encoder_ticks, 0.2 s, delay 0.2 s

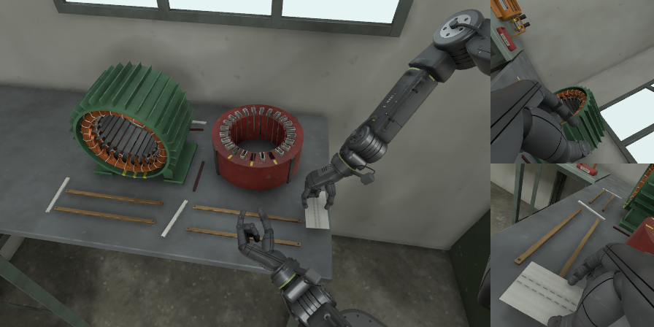R joints 76 45 -127 110 12 -19 91, 403 -92 55, -18 25 -95, 82 57 0, 28, tips 13 10 105, 13 64 106, 6 37 57, -8 34 52, -18 34 47. L joints -17 8 -18 101 31 28 73, 461 103 192, 66 -66 36, -71 -71 0, 11, tips 12 -24 105, 12 -57 106, 5 -36 62, -8 -33 56, -18 -33 50. Torso joints 845. Base. Camera 248 386 742, 42 -52 -75, -78 -63 0
2915,2559,602,3294,2179,1830,3085,28,13,10,105,13,64,106,6,37,57,-8,34,52,-18,34,47,1858,2136,1840,3196,2396,2361,2879,11,12,-24,105,12,-57,106,5,-36,62,-8,-33,56,-18,-33,50,845,0,0,2048

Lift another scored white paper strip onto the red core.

2922,2589,636,3324,2187,1882,3095,13,13,15,104,14,59,105,6,37,57,-8,34,52,-18,34,47,1858,2136,1840,3196,2396,2361,2879,11,12,-24,105,13,-57,106,5,-36,63,-8,-33,56,-18,-33,50,845,0,0,2048
